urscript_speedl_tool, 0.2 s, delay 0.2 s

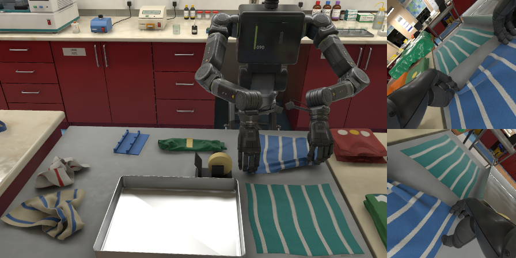R 203 695 956, 0 97 24, 2 24 -97, 59, tips 15 10 124, 21 84 126, 4 85 125, -13 84 121, -28 86 109. L 420 689 955, 0 100 -7, 11 7 99, 0, tips 15 -52 120, 29 -52 124, 3 -58 125, -12 -51 122, -28 -53 109. Base. Camera 1520, 0 51 86, 100 0 0

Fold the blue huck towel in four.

speedl(in_tool([0.000, 0.000, 0.000, 0.00, 0.00, 0.00]), a=5) # right
rq_move(83) # right
set_thumb([0.000, 0.000, 0.000]) # right
set_index([-0.001, 0.002, -0.005]) # right
set_middle([0.005, -0.004, -0.001]) # right
set_ring([0.000, 0.000, 0.000]) # right
set_little([0.000, 0.000, 0.000]) # right
speedl(in_tool([-0.002, -0.001, 0.008, -0.03, 0.00, 0.00]), a=5) # left
rq_move(252) # left
set_thumb([-0.015, 0.130, 0.052]) # left
set_index([0.006, -0.072, 0.025]) # left
set_middle([-0.002, -0.039, 0.016]) # left
set_ring([0.000, -0.029, 0.000]) # left
set_little([-0.003, -0.021, 0.000]) # left
set_base([0.000, 0.000, 0.00])
